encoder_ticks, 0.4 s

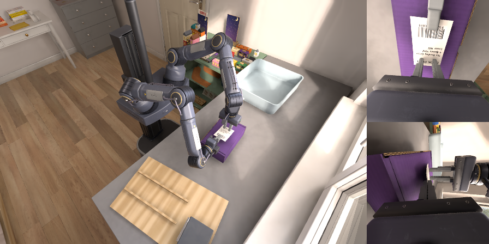R joints -13 78 -49 75 -83 -100 -57, 557 -64 104, 2 97 -26, 0 26 97, 0. L joints -7 62 21 72 -43 63 -47, 559 25 100, 0 0 -100, -100 1 0, 22. Torso joints 515. Base. Camera 773 -610 953, -41 47 -78, 79 61 -5
1905,2937,1494,2897,1106,908,1403,0,1966,2756,2290,2866,1557,2761,1518,22,515,0,0,2048

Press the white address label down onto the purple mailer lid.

1907,2939,1494,2894,1107,908,1405,13,1969,2771,2284,2864,1552,2747,1519,22,515,0,0,2048
